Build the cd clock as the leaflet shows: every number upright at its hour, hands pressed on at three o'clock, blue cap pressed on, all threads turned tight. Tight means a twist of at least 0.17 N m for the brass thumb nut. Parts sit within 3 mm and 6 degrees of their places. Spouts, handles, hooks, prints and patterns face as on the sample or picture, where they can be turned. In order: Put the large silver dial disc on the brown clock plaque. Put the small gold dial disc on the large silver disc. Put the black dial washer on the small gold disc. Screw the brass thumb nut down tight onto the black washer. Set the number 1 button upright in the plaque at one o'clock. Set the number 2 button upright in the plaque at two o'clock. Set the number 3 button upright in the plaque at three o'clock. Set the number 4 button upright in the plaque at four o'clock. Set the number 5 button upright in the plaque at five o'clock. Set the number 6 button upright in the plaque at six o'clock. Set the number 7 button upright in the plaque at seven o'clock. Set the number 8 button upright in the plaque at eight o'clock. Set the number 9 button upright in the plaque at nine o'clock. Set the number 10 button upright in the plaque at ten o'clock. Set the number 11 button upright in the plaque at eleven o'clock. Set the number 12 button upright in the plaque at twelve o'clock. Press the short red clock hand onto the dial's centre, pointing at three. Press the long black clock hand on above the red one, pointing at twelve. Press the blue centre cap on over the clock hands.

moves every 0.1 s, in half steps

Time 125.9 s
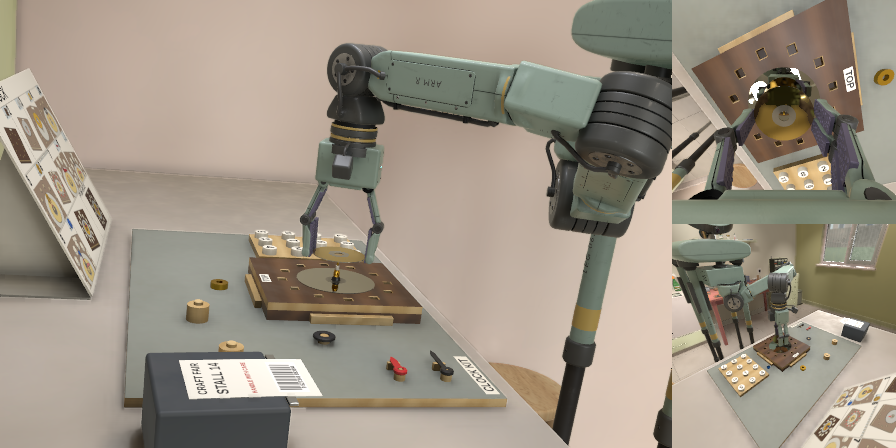C514 R509570524500600500401500517073e580512469

R500530500
R500532500
R500528500
R500524500
R500516500
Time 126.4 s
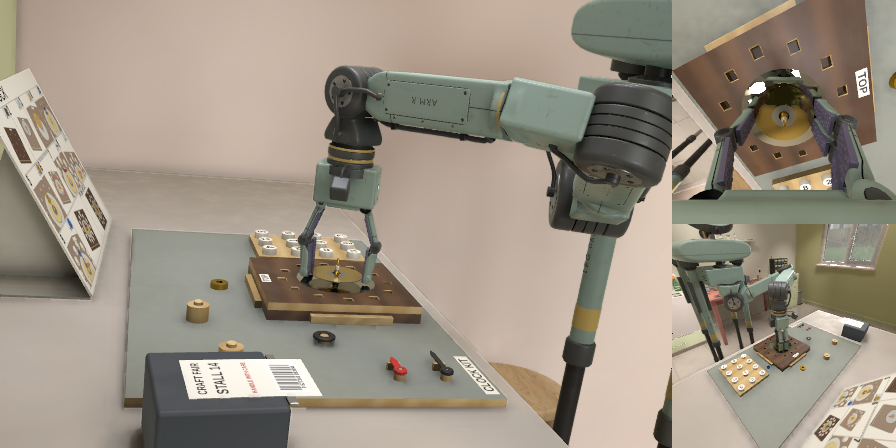C514 R509577524500600500402500517073e580515468

R500510500e496512498
R498504500
hold
hold
R500502500500500500510
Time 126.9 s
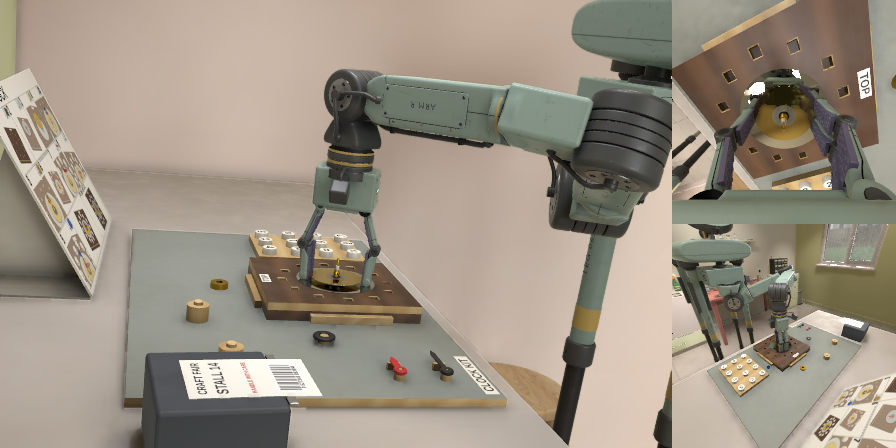C514 R509578524500600500401500517073e579516468

R500502500500500500508
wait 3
R500500500
hold
hold
R500486500
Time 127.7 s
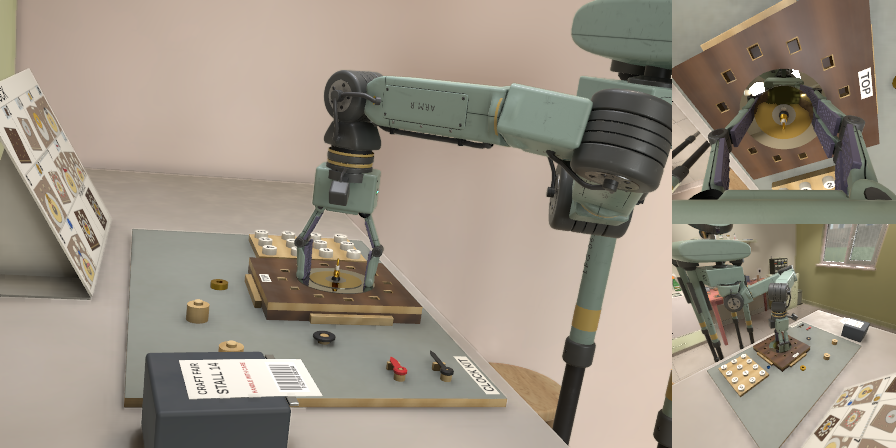C514 R509578524500600500401500517081e579516467

R500472496500500500490
R499464478500500500460
R496466451500500500460
R494476419500500500460
R493488392
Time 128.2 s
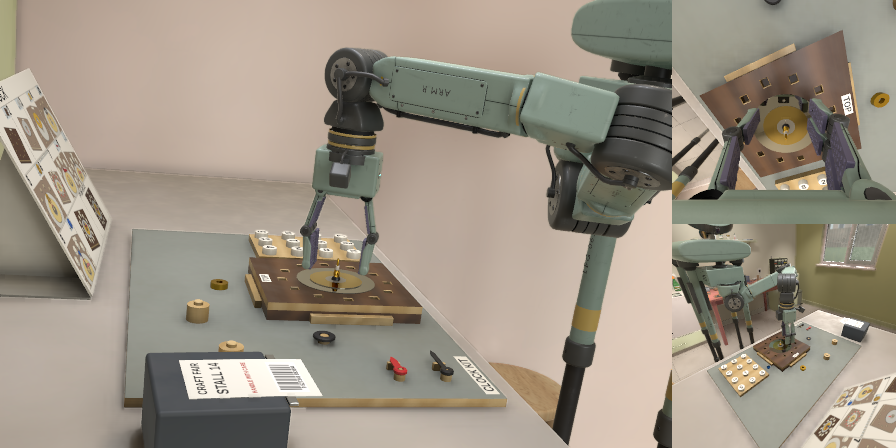C514 R508571515500600500402500517062e584515467

R491500378
R491506376
R492518388
R492528400e520532488
R495538431
